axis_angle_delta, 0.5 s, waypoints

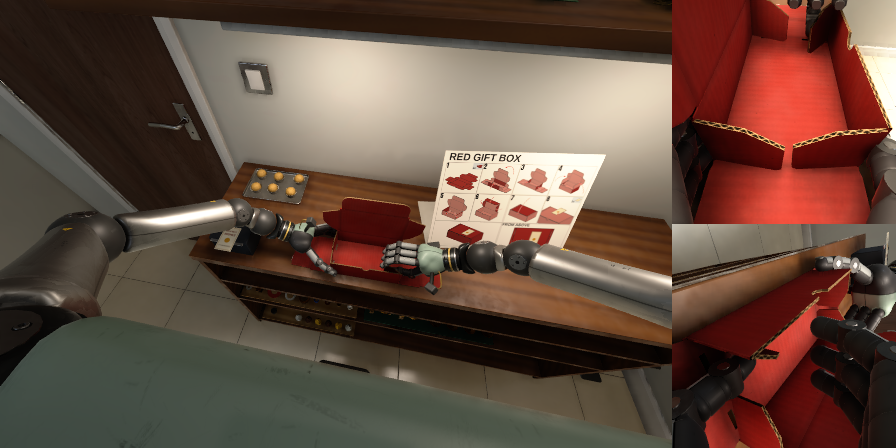R 465 -79 56, 2 84 -54, 10 53 84, 41, tips 0 -31 145, 23 28 147, 0 28 146, -23 28 146. L 493 85 32, 2 -90 -43, -100 -2 -1, 116, tips 0 72 146, 23 -63 148, 0 -62 148, -23 -62 147. Base. Head 11 55. Camera 126 14 708, 56 11 -82, 19 -98 0

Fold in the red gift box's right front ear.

right position: -0.5 -1.2 0.0; rotation: -0.33 -0.51 -0.79 1.4; gripper: 3.9; thumb: 0.0 0.2 0.1; index: 0.0 0.0 0.0; middle: 0.0 0.0 0.0; ring: 0.0 0.0 0.0
left position: -0.1 -0.1 -0.1; rotation: -0.16 0.98 0.14 0.6; gripper: 10.1; thumb: 0.0 -1.1 0.3; index: 0.0 0.1 0.0; middle: 0.0 1.0 0.1; ring: 0.0 1.3 0.1
base: 0.0 0.0 0.0
head: -0.1 -0.1
